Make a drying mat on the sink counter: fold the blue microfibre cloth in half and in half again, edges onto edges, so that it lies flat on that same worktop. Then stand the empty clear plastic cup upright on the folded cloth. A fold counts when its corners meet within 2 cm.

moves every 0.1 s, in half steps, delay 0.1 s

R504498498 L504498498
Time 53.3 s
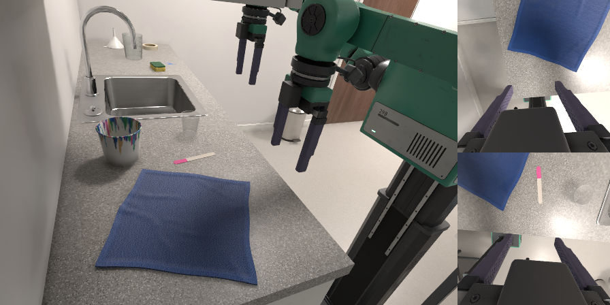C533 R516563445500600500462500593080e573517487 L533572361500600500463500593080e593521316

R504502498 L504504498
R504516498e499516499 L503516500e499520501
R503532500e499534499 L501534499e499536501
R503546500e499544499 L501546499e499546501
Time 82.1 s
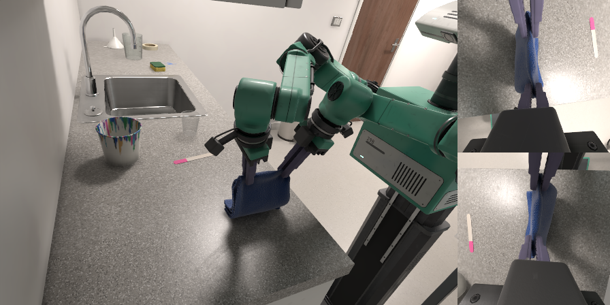C533 R518600382512595530541523412008e549538428 L540600392468594513459474587007e593539318

R464456579509500503500 L466456577507500504500
R468452572507500504500 L468452572507500504500
R474452563507500504500 L472452562506500505500
R483458544 L483458542504500504500
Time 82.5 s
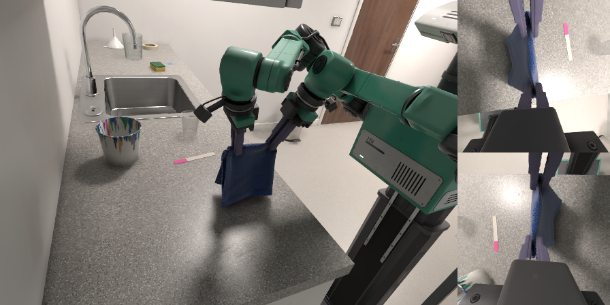C533 R511591397511593534540527413008e549535437 L533591408466592517460470586007e588537331

R491468524504500501500 L492468523
R497482509 L499482507
hold
hold
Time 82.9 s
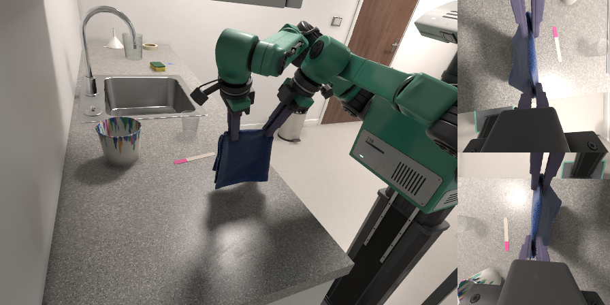C533 R509587401511593535540528413007e550534438 L532587411465592517460468586007e587536334

hold
hold
hold
hold
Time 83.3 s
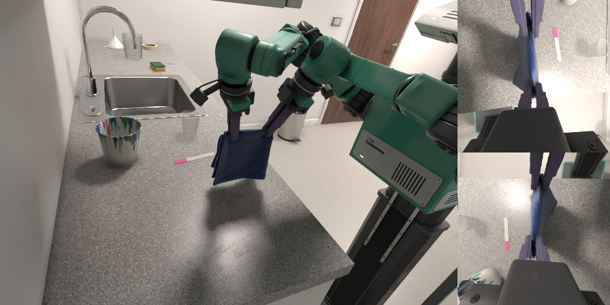C533 R509587401511593535540528413007e550534438 L532587411465592518460468586007e587536334

hold
hold
hold
hold
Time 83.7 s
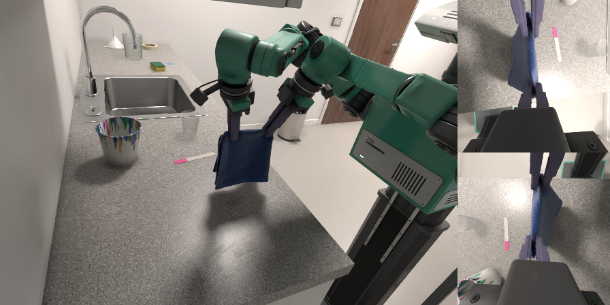C533 R509587401511593535540528413007e550534438 L532587411465592518460468586007e587536334

hold
hold
hold
hold
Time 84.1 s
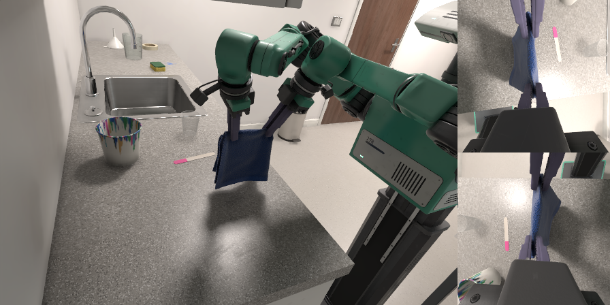C533 R509587401511593535540528413007e550534438 L532587411465592518460468586007e587536334

hold
hold
hold
hold
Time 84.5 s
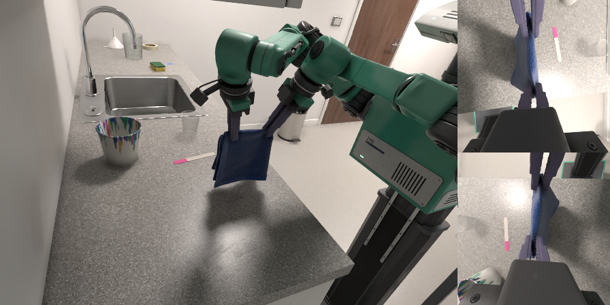C533 R509587401511593535540528413007e550534438 L532587411465592518460468586007e587536334

hold
hold
hold
hold
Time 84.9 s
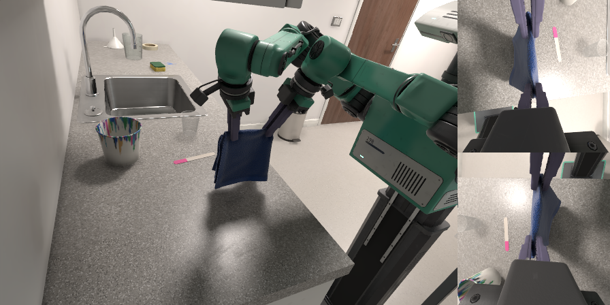C533 R509587401511593535540528413007e550534438 L532587411465592518460468586007e587536334

hold
hold
hold
hold
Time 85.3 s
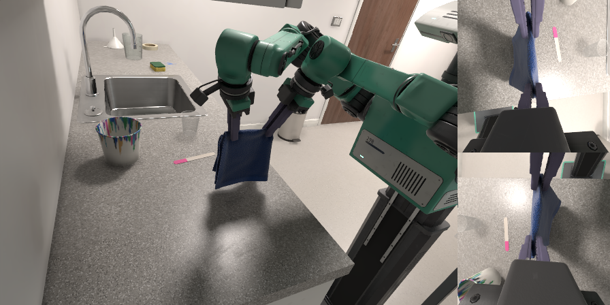C533 R509587401511593535540528413007e550534438 L532587411465592518460468586007e587536334

hold
hold
hold
hold
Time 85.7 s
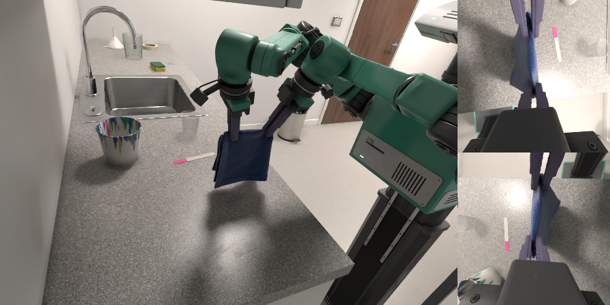C533 R509587401511593535540528413007e550534438 L532587411465592518460468586007e587536334

hold
hold
hold
hold
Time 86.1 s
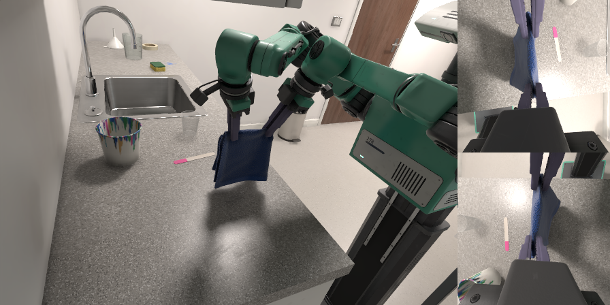C533 R509587401511593535540528413007e550534438 L532587411465592518460468586007e587536334

hold
hold
hold
hold
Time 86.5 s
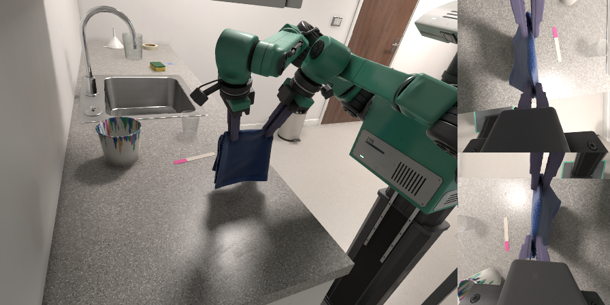C533 R509587401511593535540528413007e550534438 L532587411465592518460468586007e587536334

hold
hold
hold
hold
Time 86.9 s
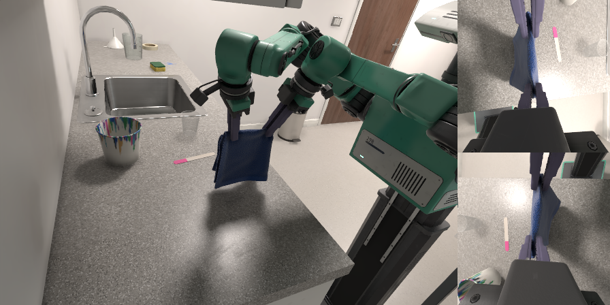C533 R509587401511593535540528413007e550534438 L532587411465592518460468586007e587536334

hold
hold
hold
hold
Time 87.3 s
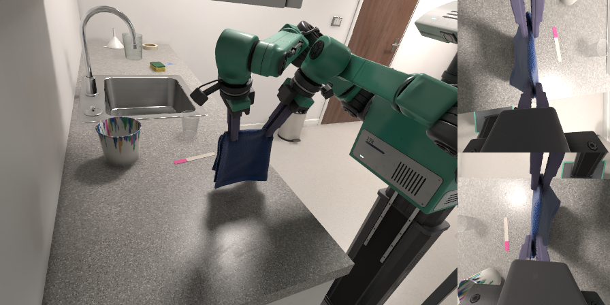C533 R509587401511593535540528413007e550534438 L532587411465592518460468586007e587536334

hold
hold
hold
hold
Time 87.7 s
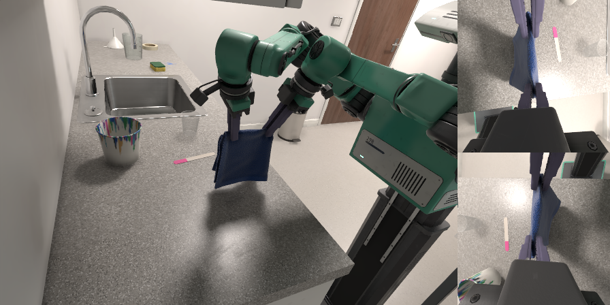C533 R509587401511593535540528413007e550534438 L532587411465592518460468586007e587536334

hold
hold
hold
hold
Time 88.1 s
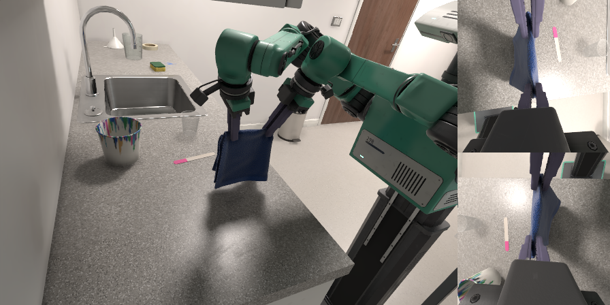C533 R509587401511593535540528413007e550534438 L532587411465592518460468586007e587536334

hold
hold
hold
hold
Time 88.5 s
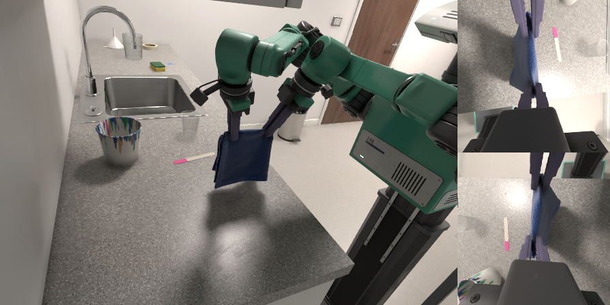C533 R509587401511593535540528413007e550534438 L532587411465592518460468586007e587536334

hold
hold
hold
hold
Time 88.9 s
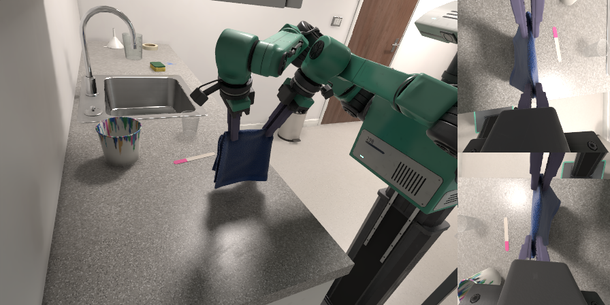C533 R509587401511593535540528413007e550534438 L532587411465592518460468586007e587536334

hold
hold
hold
hold
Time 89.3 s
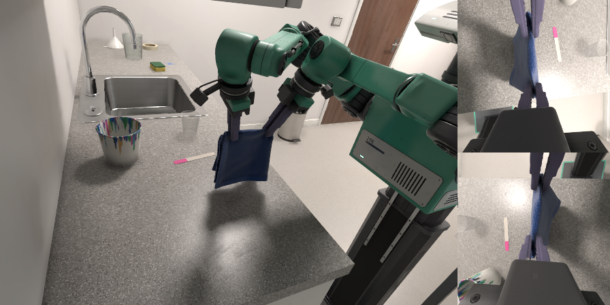C533 R509587401511593535540528413007e550534438 L532587411465592518460468586007e587536334

hold
hold
hold
hold
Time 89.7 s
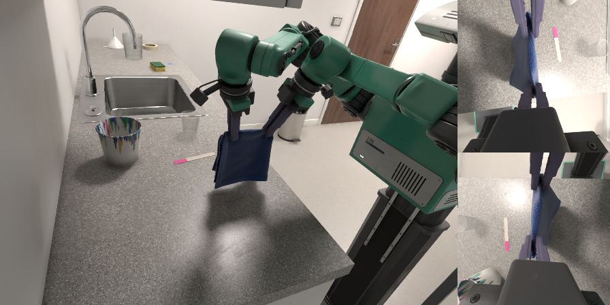C533 R509587401511593535540528413007e550534438 L532587411465592518460468586007e587536334

hold
hold
hold
hold
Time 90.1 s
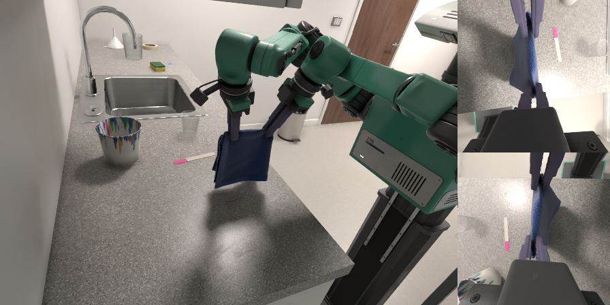C533 R509587401511593535540528413007e550534438 L532587411465592518460468586007e587536334

hold
hold
hold
hold
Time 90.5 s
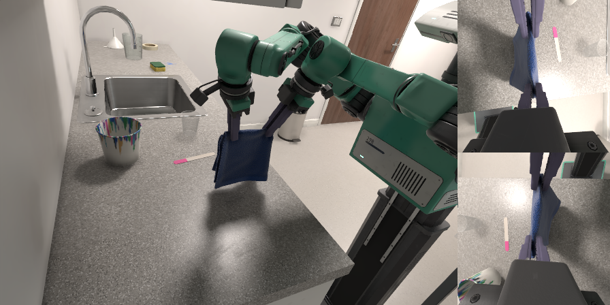C533 R509587401511593535540528413007e550534438 L532587411465592518460468586007e587536334

hold
hold
hold
hold
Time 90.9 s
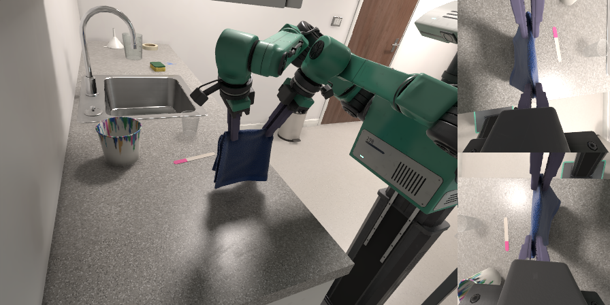C533 R509587401511593535540528413007e550534438 L532587411465592518460468586007e587536334

hold
R505508491 L505506491
R511518483e501502484 L511518483
R516526468500500500500e499504477 L517528470499500499500
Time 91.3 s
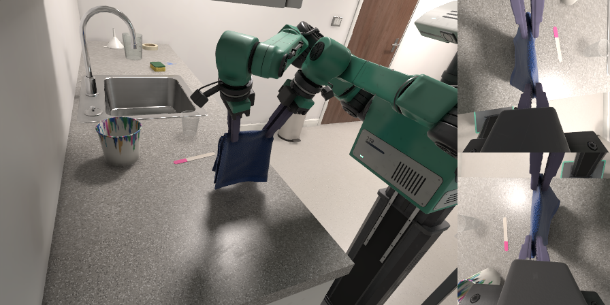C533 R510589399511593535541528413007e550534437 L532589409465592518460468586007e588537332

R523530455497500500500e498508473 L523530455
R531530441496500499500e497512465 L531528441497502497500
R536524432496500499500e499512458 L537524431494500497500
R537516425494502497500e503512450 L537518425494500497500
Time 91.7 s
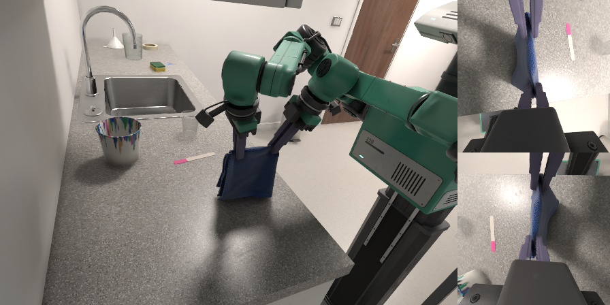C533 R515596388512594533541526413008e549536431 L538595398466593515460471587007e591538322

R539514424493502499500e505512447 L539514424494500497500
R537518425493500499500e508516447 L539518427493500496500
R536522430494500497500e508520447 L536524430493500496500
R533534435494500497500e508524450 L533534435493500496500
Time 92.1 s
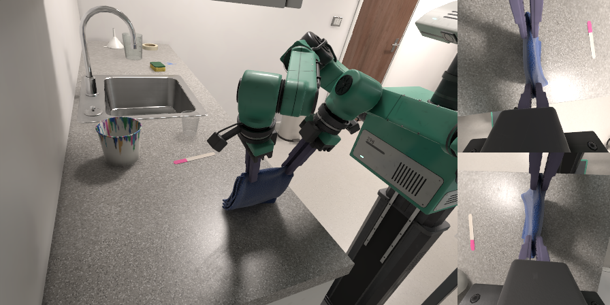C533 R523600372514595529541521411008e551539420 L545600382468594511459476588007e599540309

R529542442 L531544441493500496500
R525548453496500499500 L525550453
R519550463 L521550463497500497500e518518478
R512546476494500500500 L515544475497500497500
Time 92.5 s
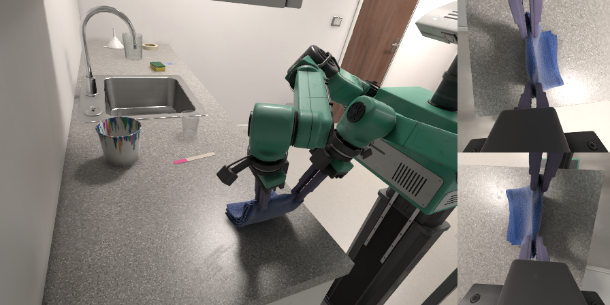C533 R528610361515595527542519411008e552545411 L550610371469595508459479589007e605544301

R509536487 L509534487
R506518497 L505520494497500500500
hold
R501498501
